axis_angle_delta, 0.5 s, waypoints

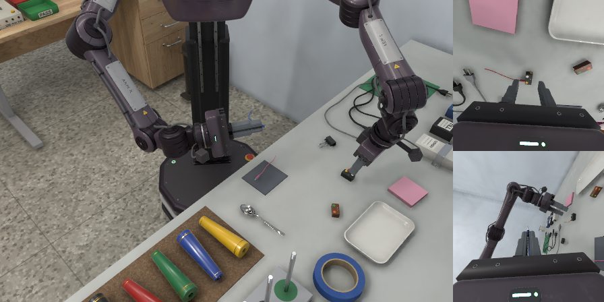R 534 98 205, -6 99 12, 28 13 -95, 4. L 558 383 63, -18 -16 -97, 64 -77 0, 41. Camera 1262 -37 850, -71 6 -70, 8 100 0

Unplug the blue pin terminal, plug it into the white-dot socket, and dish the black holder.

right position: 0.0 0.0 0.0; gripper: 0.0
left position: -0.2 -0.3 0.0; rotation: 0.47 0.55 -0.69 0.1
